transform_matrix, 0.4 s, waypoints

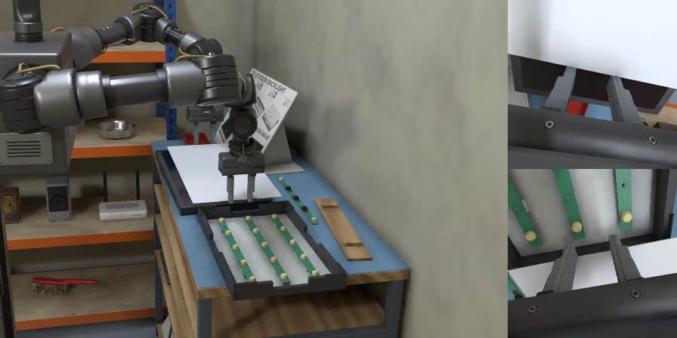R 548 -38 894, 0 4 -100, -100 -9 0, 40. L 506 390 919, -2 8 -100, -100 -10 1, 40. Camera 263 -1584 1519, 19 93 -33, 98 -19 3
right matrix: 0.093 -0.996 -0.003 0.548 -0.995 -0.093 0.035 -0.038 -0.036 -0.001 -0.999 0.894; gripper: 0.040
left matrix: 0.098 -0.995 -0.016 0.506 -0.992 -0.099 0.081 0.390 -0.082 0.008 -0.997 0.919; gripper: 0.040

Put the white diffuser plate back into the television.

right matrix: 0.087 -0.996 -0.002 0.557 -0.995 -0.087 0.045 -0.122 -0.045 -0.002 -0.999 0.896
left matrix: 0.091 -0.996 -0.008 0.522 -0.995 -0.091 0.040 0.291 -0.040 0.005 -0.999 0.915
